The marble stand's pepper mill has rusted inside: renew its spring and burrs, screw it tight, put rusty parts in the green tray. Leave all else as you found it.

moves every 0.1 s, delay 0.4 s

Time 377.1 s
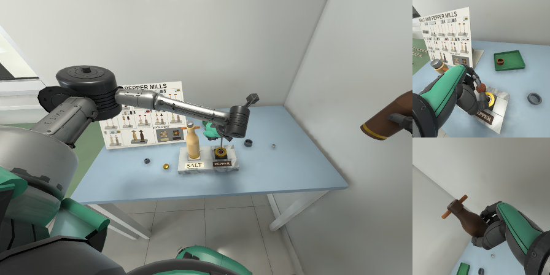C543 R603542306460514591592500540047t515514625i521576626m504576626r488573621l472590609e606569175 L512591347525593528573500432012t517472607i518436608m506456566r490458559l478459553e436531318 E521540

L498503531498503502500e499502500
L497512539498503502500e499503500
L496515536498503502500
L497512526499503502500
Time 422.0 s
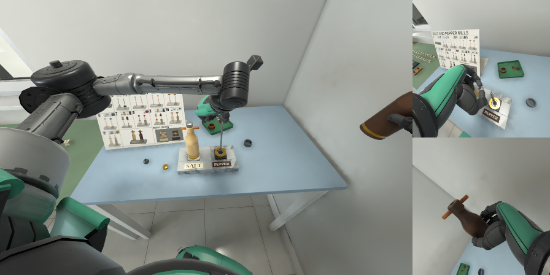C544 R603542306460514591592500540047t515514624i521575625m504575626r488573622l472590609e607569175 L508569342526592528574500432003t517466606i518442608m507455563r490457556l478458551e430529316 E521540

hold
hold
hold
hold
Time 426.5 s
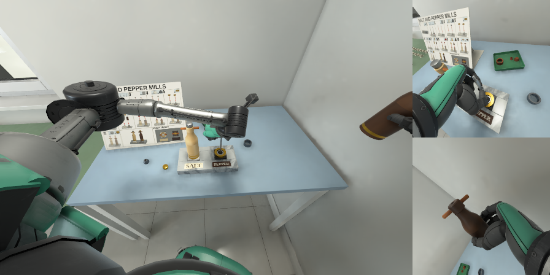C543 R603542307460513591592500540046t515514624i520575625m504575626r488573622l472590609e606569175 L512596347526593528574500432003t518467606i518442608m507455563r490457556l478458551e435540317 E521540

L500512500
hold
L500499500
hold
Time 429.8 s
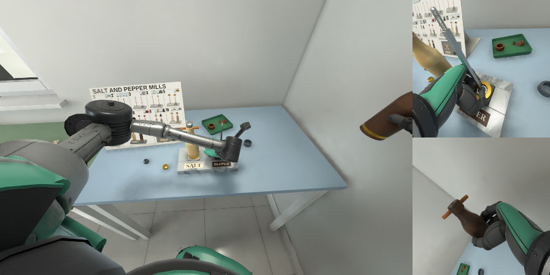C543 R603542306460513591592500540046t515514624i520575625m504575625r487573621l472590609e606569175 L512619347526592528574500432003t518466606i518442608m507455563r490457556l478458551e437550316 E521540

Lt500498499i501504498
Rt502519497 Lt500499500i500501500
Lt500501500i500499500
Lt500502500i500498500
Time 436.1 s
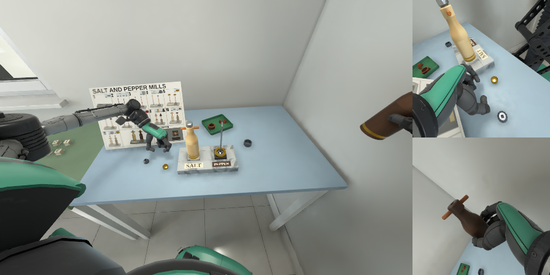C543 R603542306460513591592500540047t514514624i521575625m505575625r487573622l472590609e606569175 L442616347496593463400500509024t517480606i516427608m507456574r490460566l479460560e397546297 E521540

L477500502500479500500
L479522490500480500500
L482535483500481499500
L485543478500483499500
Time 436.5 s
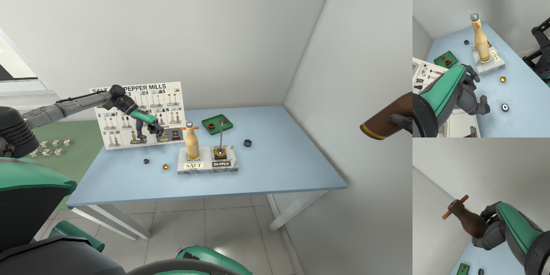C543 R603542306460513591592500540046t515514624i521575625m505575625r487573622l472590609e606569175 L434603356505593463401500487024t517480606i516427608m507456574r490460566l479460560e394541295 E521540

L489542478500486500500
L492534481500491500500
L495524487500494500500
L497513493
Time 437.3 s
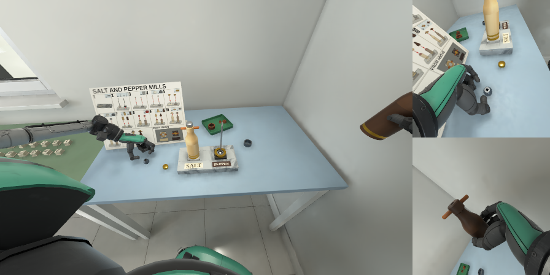C543 R603542306460514591592500540046t515514624i521575625m505575625r487573622l472590609e607569175 L424625345519593468414500450024t517480606i516427608m507456574r490460566l479460560e384539281 E521540

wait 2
L500500499t500498500i500501500
L501501498t500496499i501504499m500500499r500500498l500500499
L502502496t500499500i500501500m499500500r500500499l500501500
L503502496t500497499i500503499m500500499r500500499l500500499
L503502496t500500501i500499500m500500501r500500501l500500501
L502502496t500501500
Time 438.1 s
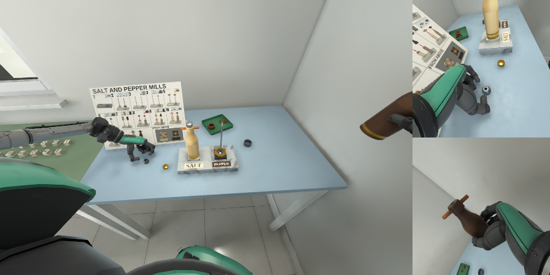C543 R603542306460513591592500540046t515514624i521575625m505575625r487573622l472590609e606569175 L424625345519593468414500450023t517480607i516427608m507456574r490460566l479460560e384539281 E521540

L502503496i500499501
L501504498t500501500
L500505499
L499505500
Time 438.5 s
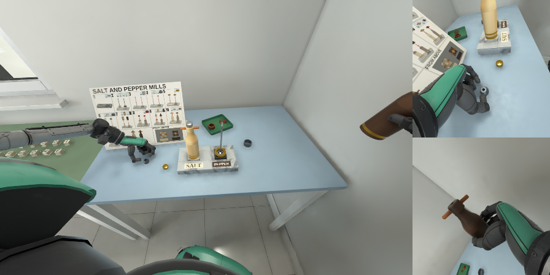C543 R603542306460513591592500540046t515514624i521575625m505575625r487573622l472590609e606569175 L425626344519593468414500450018t517476606i517430607m506456574r490460565l479461559e383539280 E521540

L500505500
L500505500
L500505500
L500505500
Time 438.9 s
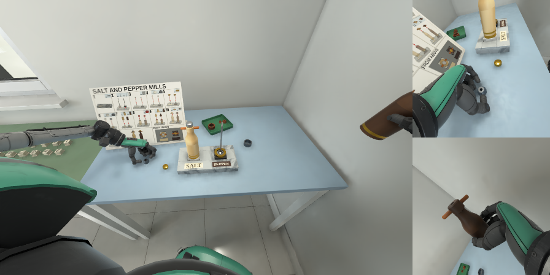C543 R603542306460513591592500540046t515514624i521575625m505575625r487573622l472590609e606569175 L426628343519593468414500450021t517478606i517429608m506456575r490460566l479461560e383539280 E521540

L500505500
L500505500
L500500500
hold
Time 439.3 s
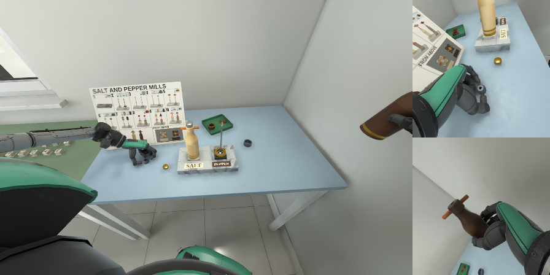C543 R603542306460513591592500540046t515514624i521575625m505575625r487573622l472590609e606569175 L425630343519593468414500450021t517478606i517429608m506456575r490460566l479461560e384540281 E521540

Rm499495499
hold
hold
hold
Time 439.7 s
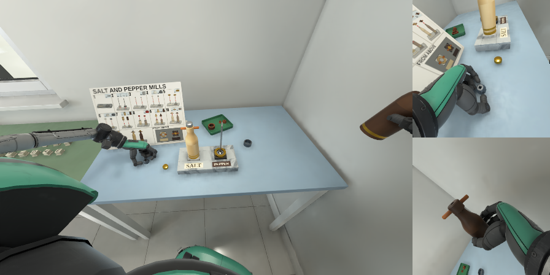C543 R603542306460513591592500540046t515514624i521575625m505575625r487573622l472590609e606569175 L425631343519593468414500450021t517478606i517429608m506456575r490460566l479461560e384540282 E521540

Lt500498500i500502500
Lt500495500i500505500
hold
Li501505500
Lt500498500i501505500
Lt500498500i501505500
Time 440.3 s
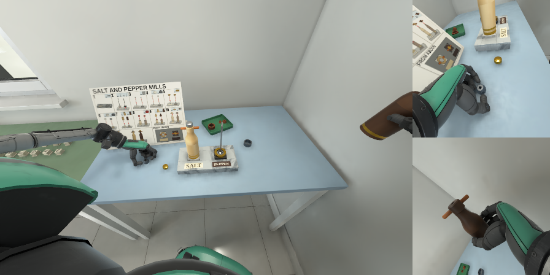C543 R603542306460513591592500540046t515514624i521575625m503575625r487573622l472590609e606569175 L426631343519593468414500450020t517478606i517429608m506456575r490460566l479461560e384540281 E521540

Lt500501499i500501499
Lt500498499i500502498m500500498r500500498l500500498
Lt500496498i500504497m500500497r500500497l501500497
Lt500498499i500502499m500500497r500500497
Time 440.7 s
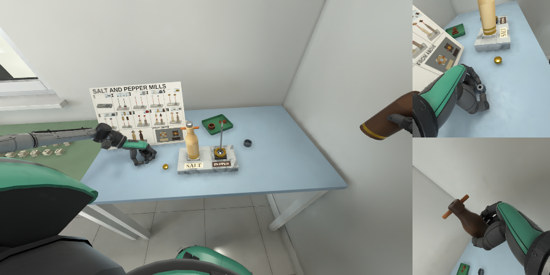C543 R603542306460513591592500540046t515514624i521575625m503575625r487573622l472590609e606569175 L426631343519593468414500450013t517474606i518435608m506456575r490460566l479461560e384540281 E521540

Li501503500m500500497r500500497l501500497
L500499500t500499500m500500497r500500497
Lm500500497l500500498
Li500503499m500500497r500499498l500499499
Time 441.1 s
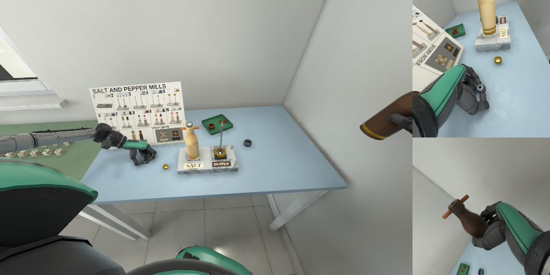C543 R603542306460513591592500540046t515514624i521575625m503575625r487573622l472590609e606569175 L426631343519593468414500450012t518473606i518436607m506456573r490460564l479461558e384540281 E521540

hold
hold
L500490500
L500479500
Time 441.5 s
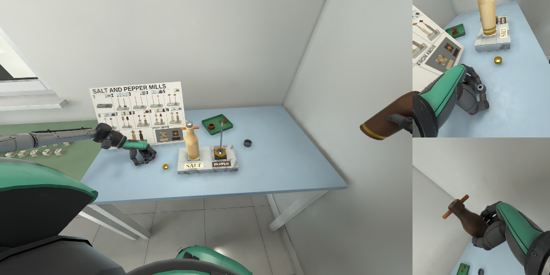C543 R603542306460513591592500540046t515514624i521575625m503575625r487573622l472590609e606569175 L426631343519593468414500450012t518473606i518436608m506456569r490460561l479461555e384540281 E521540

L502464504500497500500
L505454509500495500500
L510450517500490500500
L514453525500486500500
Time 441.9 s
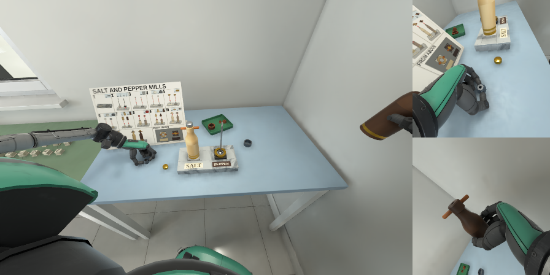C543 R603542306460514591592500540046t515514624i521575625m503575625r487573622l472590609e606569175 L426630343519593468414500450012t518473607i518436608m506456567r490459560l479460554e384540281 E521540

L517457530500483500500i501504498l500500499
L519458533500481499500
L520458533500480499500
L520458533500480500500i500503499
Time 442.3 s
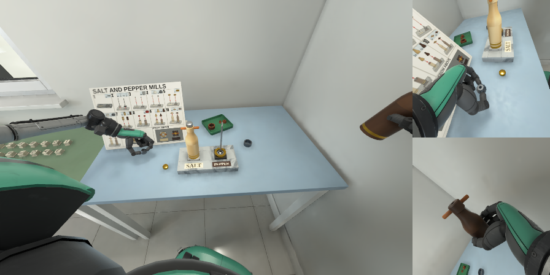C543 R603542306460513591592500540046t515514624i521575625m503575625r487573622l472590609e607569175 L428613346521593469418500443012t518473607i518436608m506456567r490459560l479460554e381534276 E521540

L523459531500479500500
L525459530500477500500
L529460526500475500500t500498498i501504498m500500499r500499499
L534462520500473500500t500497498i501505498m500499498l500499499
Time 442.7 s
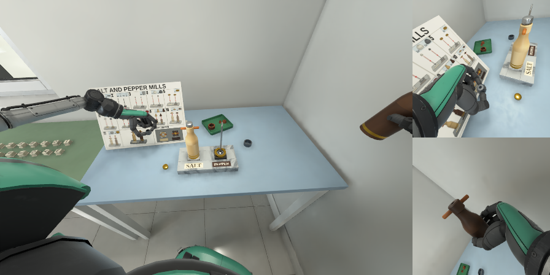C543 R603542306460514591592500540046t515514624i521575625m503575625r487573622l472590609e606569175 L435596359529593476435500424012t518473607i518436608m506456567r490459560l479460554e381533276 E521540

L540465512500471500500t500496498m500499498r499499498l500499498
L544469505500470500500i501506497m500499498r499499498
L547475495500470500500t500496498i501507497m500500498r500499498
L549482486500470500500e517502524
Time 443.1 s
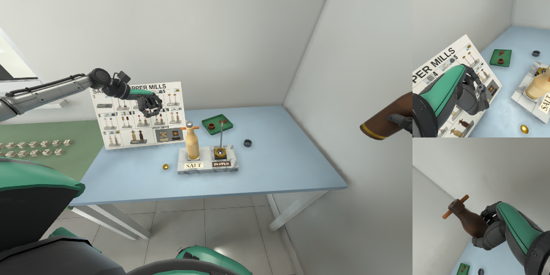C543 R603542306460514591592500540046t515514624i521575625m503575625r487573622l472590609e607569175 L445580372534593485461500408012t518473606i518436608m506456567r490459559l479460554e383534280 E521540

L550490477500470500500m500500499l500500499e522502528
L549496471500472500500r500500499
L547502466500475500500
L545505463499477501500
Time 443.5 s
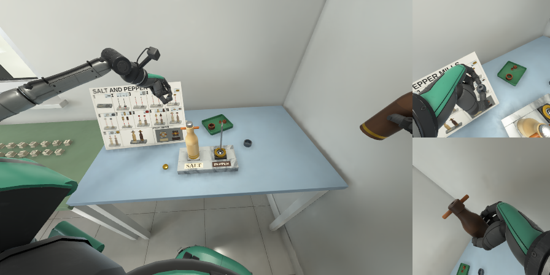C543 R603542306460514591592500540046t515514624i521575625m503575625r487573622l472590609e607569175 L462567375537593500501500400012t518472607i518436608m506455564r490457557l478459552e387535287 E521540

L543508460499478501500
L541510459499479501500
L539512460499481501500e553506528
L536511464498483501500e552496524
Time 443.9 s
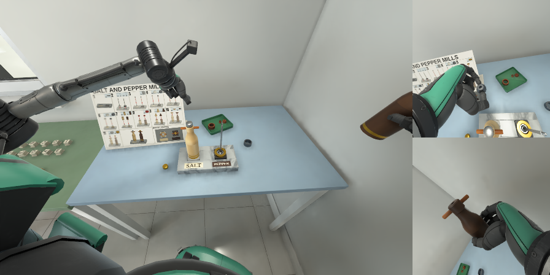C543 R603542306460514591592500540046t515514624i521575625m503575625r487573622l472590609e607569175 L481564365536592515539500408012t518472607i518436608m506455563r490457556l478459551e397536298 E521540

L528509472499487501500e542487517
Rt500518497m501495499r500498500 L519507480499491501500e529483511
L509503490e515486505
L502501496499498500500e505493502
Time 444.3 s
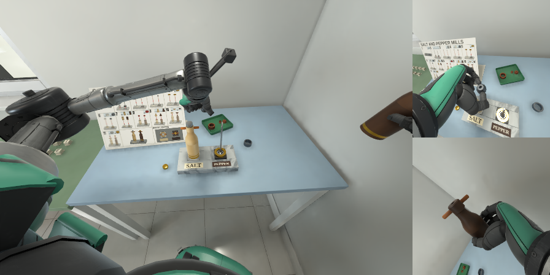C543 R603542306460514591592500540046t515514624i521575625m503575625r487573622l472590609e606569175 L498568350530592525564500423012t518472607i518436608m506455563r490457556l478459551e416540311 E521540

Lt499498498i501505498
L499500500499500500500t499499499i501503499m500500501r500500501l501500501
L500500500m500501502r500500502l501500502
Lm500501503r500501502
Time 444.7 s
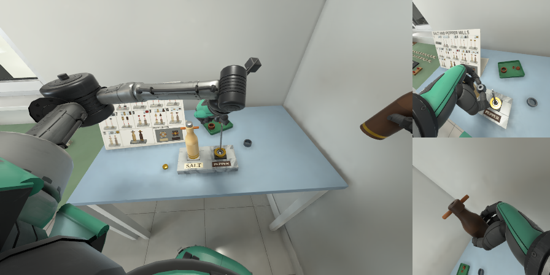C543 R603542306460513591592500540047t514514624i521575625m504575625r487573622l472590609e606569175 L506570341526592529574500432012t518472607i518436608m506455563r490457556l478459551e429534316 E521540

Ll500501502
hold
Rt502518497r500497499
hold
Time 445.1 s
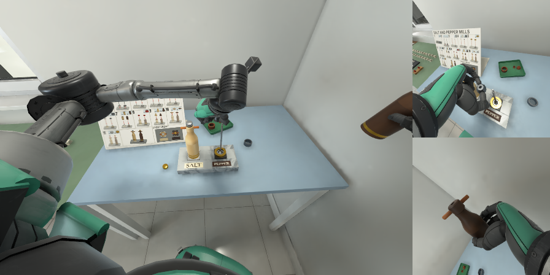C544 R603542306460514591592500540047t514514624i521575625m504576625r487573622l472590609e607569175 L506570341526592528574500433012t517472607i518436608m506455564r490457557l479459552e429534316 E521540

hold
L506502505e505495501
L511505511e510491502
L512510513e511494502
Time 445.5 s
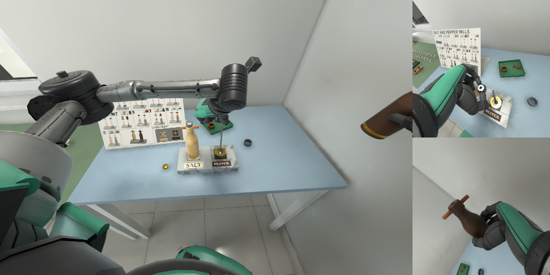C544 R603542306460514591592500540047t514514624i521575625m504575625r487573622l472590609e607569175 L506570341526593528574500433011t517472607i518436608m506456566r490458558l478460554e429534316 E521540

L509513510i500504498r500500501
L505509505t500498499i500505498r499500500
Lm500500499l500499499
Lt500499499i501503499
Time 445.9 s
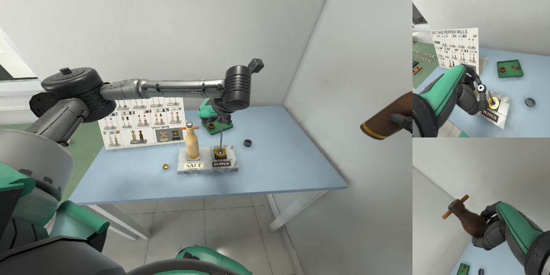C543 R603542306460513591592500540047t515514624i521575625m504575625r487573621l472590609e607569175 L509572344526593528574500433011t517472607i518436608m506456566r490458558l478460554e431532317 E521540

Lm500500501l501500500
Lr500500501
hold
hold
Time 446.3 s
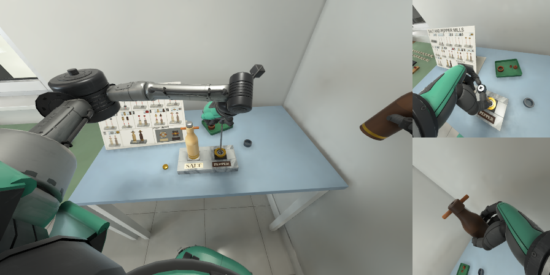C543 R603542306460514591592500540047t515514624i521575625m504575625r487573621l472590609e606569175 L511575346526593528574500433011t517472607i518436608m506456566r490458558l478459553e433533317 E521540

L500500500
hold
L500502500
L500504500
L500505500
L500505500
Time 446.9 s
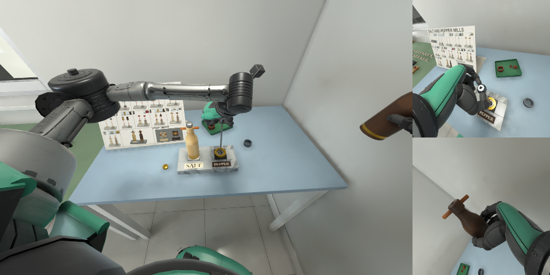C543 R603542306460513591592500540047t515514624i521575625m504575625r487573621l472590609e606569175 L511575346526593528574500433011t517472607i518436608m506456567r490459559l479459553e433533317 E521540

L500505500
L500505500
L499505500
L499506500
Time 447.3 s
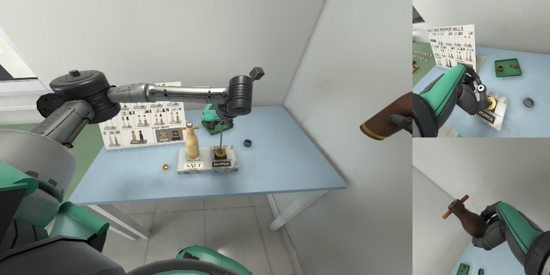C543 R603542306460514591592500540047t515514624i521575625m504575625r487573621l472590609e606569175 L511577346526593528574500433011t517472607i518436608m506456567r490459559l479459553e433534317 E521540

L499506500
L500506499
L500505499
L500505500
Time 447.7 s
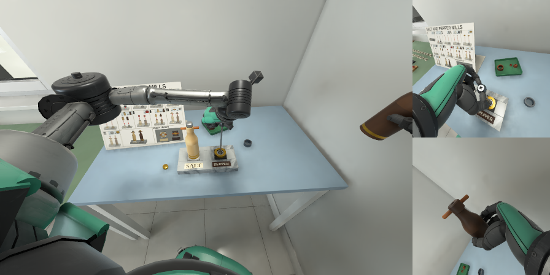C543 R603542306460513591592500540047t515514624i521575625m504575625r487573621l472590609e606569175 L511579346526593528574500433011t517472607i518436608m506456567r490459559l479459553e433535317 E521540

L500505500
L500505500
L500504500
hold
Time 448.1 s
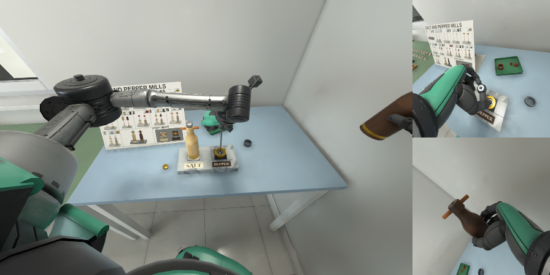C543 R603542306460513591592500540047t515514624i521575625m504575625r487573621l472590609e606569175 L511582346526593528574500433011t517472607i518436608m506456567r490459559l479459553e433536317 E521540

hold
hold
L499508500
L499518500
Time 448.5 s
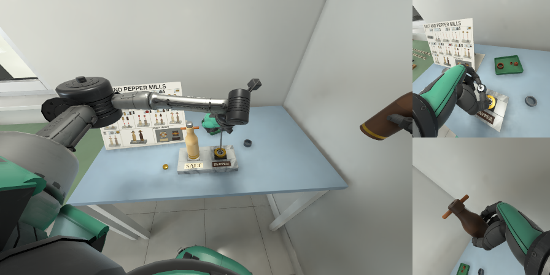C543 R603542306460513591592500540047t515514624i521575625m504575625r487573621l472590609e606569175 L511584346526593528574500433011t517472607i518436608m506456567r490459559l479459553e434537317 E521540

L499529500e502508500
L500534500
L500537500
L500538500
L499538500
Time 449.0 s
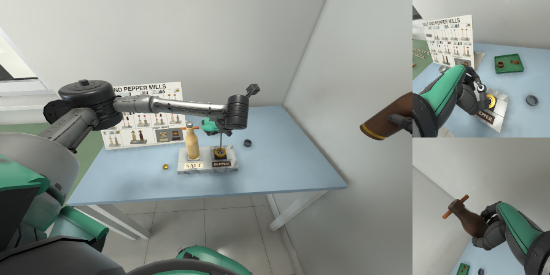C543 R603542306460513591592500540047t515514624i521575625m504575625r487573621l472590609e606569175 L511588347526593528574500433011t518472606i518436608m506456567r490459559l479459553e433539317 E521540

L499537500i500504498e504514498
L499531500e504510498
L500523500
L500513500t500498499m500500499r500500499
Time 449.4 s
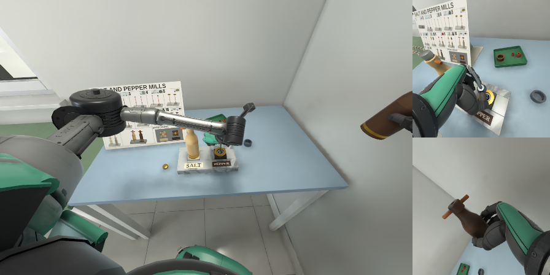C543 R603542306460514591592500540047t515514624i521575625m504575625r487573621l472590609e607569175 L511603347526593528574500433011t517472606i518436608m506456567r490459559l479459553e435544317 E521540

Lt500499499
hold
Lm500500501r500500501
hold
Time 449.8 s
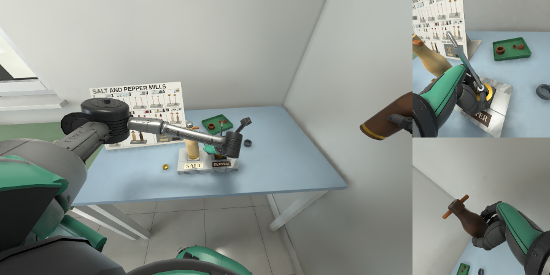C543 R603542307460513591592500540047t515514624i521575625m504575625r487573621l472590609e606569175 L511615347526593528574500433011t518472607i518436608m506456567r490459559l479459553e436549316 E521540

L499500500
L499501500
L500502500
L500504500
L500505500
L500506500
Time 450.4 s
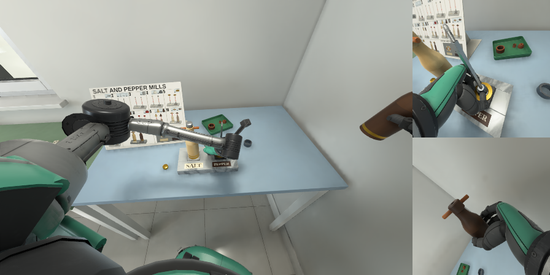C543 R603542306460513591592500540047t515514624i521575625m504575625r487573621l472590609e606569175 L511616347526593528574500433011t518472606i518436608m506456567r490459559l479459553e436550316 E521540

L500500500
Lt500498499m500500499r500500499
hold
L500499500
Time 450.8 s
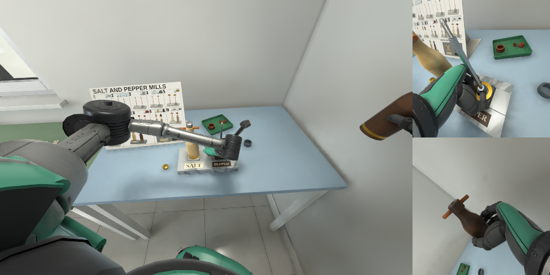C543 R603542306460513591592500540047t515514624i521575625m504575625r487573621l472590609e606569175 L511617347526593528574500433011t518472606i518436608m506456567r490459560l479459553e437550316 E521540

Lr500499499
hold
hold
Lt500499499i500502499
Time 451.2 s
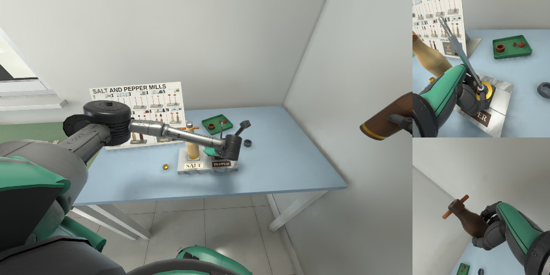C543 R603542306460513591592500540047t515514624i521575625m504575625r487573621l472590609e606569175 L511617347526593528574500433011t518472606i518436608m506456566r490459559l479459553e437550315 E521540

Lt500501500i500499500r500501500
hold
Lt500502500i500498500
Lt500503500i500498500
Lt499504500i499496500
Lt499504500i499494500m500500504r500500502l500501502
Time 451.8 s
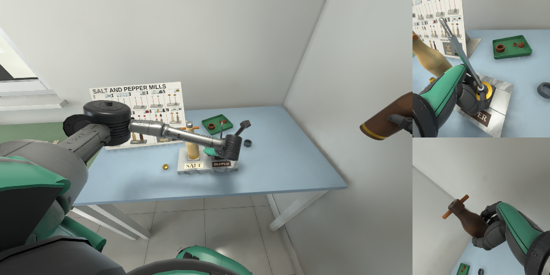C543 R603542306460513591592500540047t515514624i521575625m504575625r487573621l472590609e606569175 L511617347526593528574500433012t518472606i517435608m506456566r490458558l479459553e437550316 E521540

Lm500500506l501502503
Lm500500506l501502503
Rt500518497r501498500 Lm500500504r500500502l501501503
L500493500l500500502
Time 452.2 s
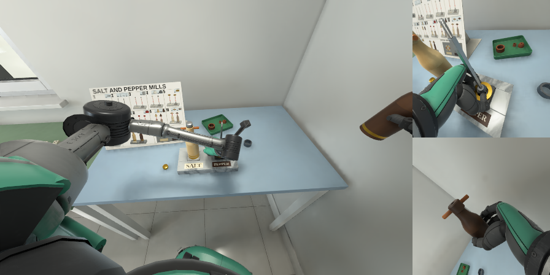C543 R603542306460513591592500540047t515514624i521575625m504575625r487573621l472590609e606569175 L511617347526593528574500433017t518476606i517432608m506456566r490459559l479459553e437550315 E521540

L500483500r500500502
L498470496r500500502l500500501
L495461491r500500502l500500501
L492454486r500500502e489479502
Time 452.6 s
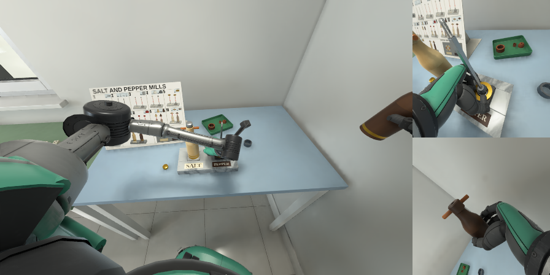C543 R603542306460513591592500540047t515514624i521575625m504575625r487573621l472590609e606569175 L511617347526593528574500433021t517478606i517428608m506456573r490459561l479462557e437550316 E521540

L490451483m500500501l500499501
L493448486r500501501
L497444493r500501501
L500443499e500476501
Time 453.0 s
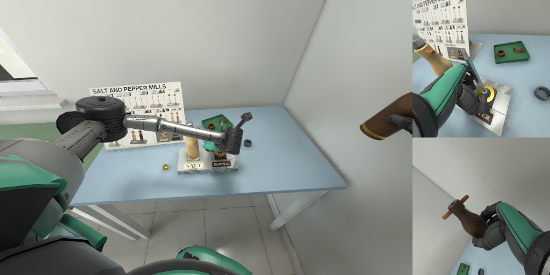C543 R603542306460513591592500540047t514514624i521575625m504575625r488573622l472590609e606569175 L510607345526592528574500433021t517478606i517428608m506456574r490459564l479462558e434547316 E521540

L500444500e500467501
Rt502518497 L500453500e501461499
L500465500e502466498
L500478500e501479498
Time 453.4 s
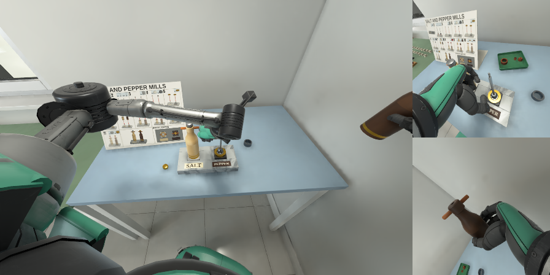C543 R603542306460513591592500540047t514514624i521575625m504575625r488573622l472590609e607569175 L508586340526592528574500433021t517478606i517428608m506456575r490460566l478461559e430538316 E521540

Le501492499
hold
hold
L500500500
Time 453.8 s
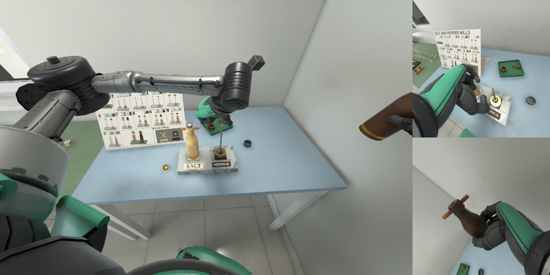C543 R603543307460513591591500540047t515514624i521575625m504575625r488573622l472590609e606570175 L508567340526592528574500433021t517478606i517428608m506456575r490460566l479461560e430525316 E521540

hold
Lt500503506i499495507
Lt501513514i498484515
Lt502524516i499473514
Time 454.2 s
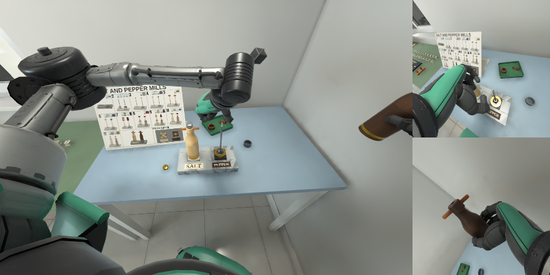C543 R603543307460513591592500540047t515514624i521575625m504575625r488573622l472590609e606570175 L508565340526593528574500433021t517478606i517428608m506456575r490460566l479461560e430523316 E521540

Lt499527510i500475507
Lt498520503
Lt497510499i500495499
Li500499500
hold
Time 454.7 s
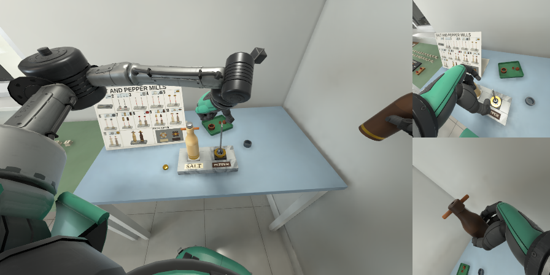C543 R603543307460513591592500540047t515514624i521575625m504575625r488573622l472590609e606570175 L508565340526593528574500433044t518492621i514409623m506456575r490460566l479461560e430523316 E521540

hold
hold
L508500506500502500500t500497501i500503501e505496501
L518500513500503500500t500491502i500509502e513491502
L530502522500506501500t500489501i500511501e523491503
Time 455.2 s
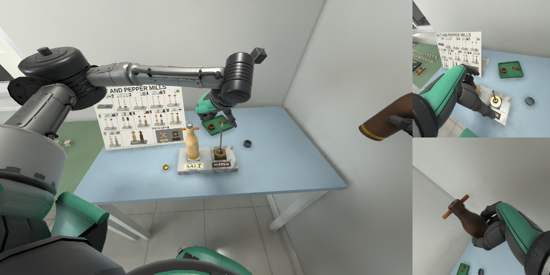C543 R603543307460513591592500540047t515514624i521575625m504575625r488573622l472590609e606570175 L508565340526593528574500433072t515512623i515394624m506456575r490460566l479461560e430523316 E521540

L540503529500508500500t500488500i500512500e529496504
L545510533501510500500t500490500i500511500e532502504
L545519533501511500500t500489500i500511500e533510504
L542525531501513500500t500494500i500506500e530517503
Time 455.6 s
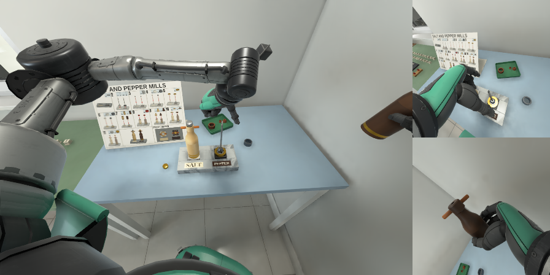C544 R603541306460514591592500540047t515514624i521575625m504575625r488573622l472590609e607569175 L512564343526593527572500431062t515506625i515401625m506456575r490460566l479461560e433520316 E521540

L538535528500513499500t500496500i500504500
L531543523501513499500t500497500
L524551518501512499500t500501500
L516556512501511499500t500496500i501506500m500500498r500500499l500500499e510525500
